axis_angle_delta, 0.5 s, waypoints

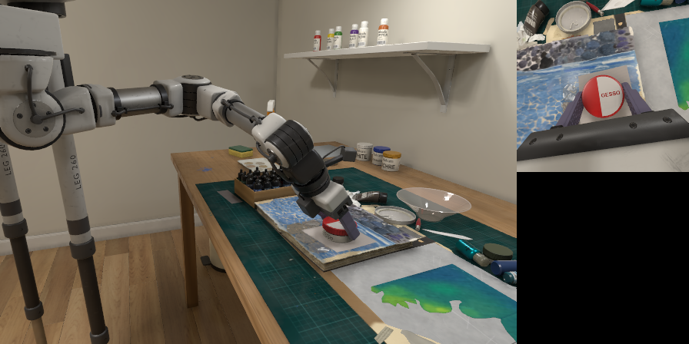R 747 275 47, 36 46 -81, 79 -61 1, 67. Camera 846 -359 350, -39 87 -29, 91 41 1

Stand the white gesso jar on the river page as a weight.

position: 0.0 0.0 -0.2; rotation: -0.27 0.12 0.96 0.9; gripper: 9.0
